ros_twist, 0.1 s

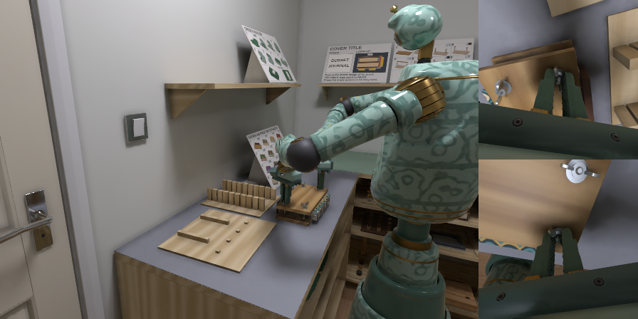R 361 -86 79, 0 -2 -100, 49 -87 1, 11. L 429 141 78, 1 0 -100, 91 -41 1, 11. Base. Camera 42 1115 507, 50 -83 -25, -85 -52 0

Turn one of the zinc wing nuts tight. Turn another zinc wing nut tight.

right_twist: {linear: {x: 0.000, y: 0.000, z: 0.000}, angular: {x: 0.01, y: 0.02, z: 0.05}}
right_gripper: {position: 0.030}
left_twist: {linear: {x: 0.000, y: 0.000, z: 0.000}, angular: {x: -0.01, y: 0.01, z: 0.06}}
left_gripper: {position: 0.030}
cmd_vel: {linear: {x: 0.000, y: 0.000}, angular: {z: 0.00}}
